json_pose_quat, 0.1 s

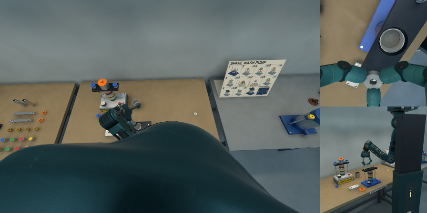R 261 266 226, 1 -1 -100, -96 -27 -1, 19, tips 0 -19 136, 15 9 136, -15 9 136. Base. Camera 90 18 892, 43 13 -89, 29 -96 0
{"arm": {"position": [0.261, 0.266, 0.226], "rotation": [0.000, 0.797, -0.604, 0.006], "gripper": 0.019, "thumb": [0.000, -0.019, 0.136], "index": [0.015, 0.009, 0.136], "middle": [-0.015, 0.009, 0.136]}, "base": [0.000, 0.000, 0.000]}

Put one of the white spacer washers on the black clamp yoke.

{"arm": {"position": [0.241, 0.283, 0.219], "rotation": [-0.001, 0.811, -0.585, 0.000], "gripper": 0.004, "thumb": [0.000, -0.017, 0.135], "index": [0.012, 0.007, 0.134], "middle": [-0.012, 0.007, 0.134]}}
